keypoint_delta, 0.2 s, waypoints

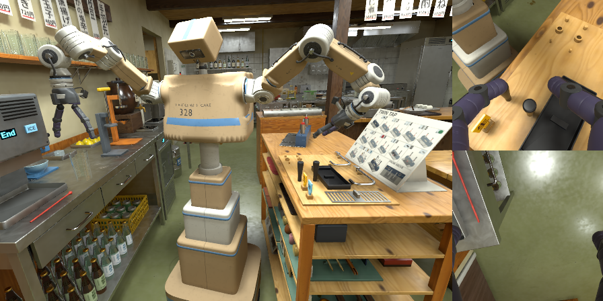R -508 156 739, 0 100 0, 96 0 -28, 126, tips 0 -74 146, 0 74 147. L 372 229 898, -41 64 65, 84 -1 54, 40, tips 0 28 146, 0 -28 147. Base. Camera 1296, -1 30 95, 100 4 0

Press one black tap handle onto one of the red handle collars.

R500500499t500500500i500500500 L500542502500500500500500500t500500500i500500500 B500500500
